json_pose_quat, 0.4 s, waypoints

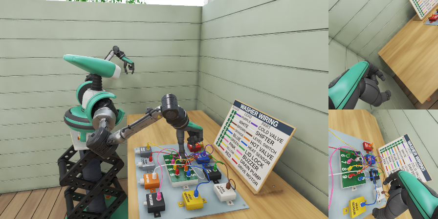R 239 -693 227, 7 -14 -99, 91 42 0, 45, tips 15 6 124, 15 88 125, 7 44 74, -10 41 66, -22 39 60. L 423 386 380, 0 -1 -100, -85 52 0, 16, tips 15 -25 124, 16 -68 125, 7 -43 74, -10 -40 65, -21 -39 60. Base. Camera -155 -1183 594, 48 82 -32, 86 -51 0
{"right": {"position": [0.239, -0.693, 0.227], "rotation": [0.069, 0.539, 0.838, -0.042], "gripper": 0.045, "thumb": [0.015, 0.006, 0.124], "index": [0.015, 0.088, 0.125], "middle": [0.007, 0.044, 0.074], "ring": [-0.010, 0.041, 0.066], "little": [-0.022, 0.039, 0.060]}, "left": {"position": [0.423, 0.386, 0.380], "rotation": [0.003, 0.488, -0.873, 0.003], "gripper": 0.016, "thumb": [0.015, -0.025, 0.124], "index": [0.016, -0.068, 0.125], "middle": [0.007, -0.043, 0.074], "ring": [-0.010, -0.040, 0.065], "little": [-0.021, -0.039, 0.060]}, "base": [0.000, 0.000, 0.000]}

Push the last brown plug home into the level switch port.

{"right": {"position": [0.177, -0.663, 0.228], "rotation": [0.110, 0.470, 0.874, -0.055], "gripper": 0.046, "index": [0.015, 0.089, 0.125], "middle": [0.007, 0.044, 0.073], "little": [-0.021, 0.039, 0.059]}, "left": {"gripper": 0.015, "thumb": [0.016, -0.026, 0.124], "index": [0.015, -0.069, 0.125], "middle": [0.006, -0.043, 0.074]}}
